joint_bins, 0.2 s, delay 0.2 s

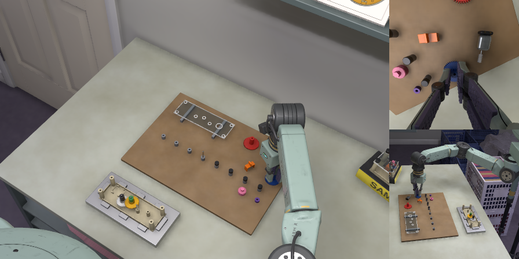R joints 39 99 -89 81 -81 93 -26, 814 18 34, 0 0 -100, 93 -37 0, 11. Torso joints 600. Base. Camera 148 -277 1148, 46 40 -80, 66 -75 1

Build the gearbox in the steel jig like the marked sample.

128 137 135 127 135 136 129 0 128 128 128 128
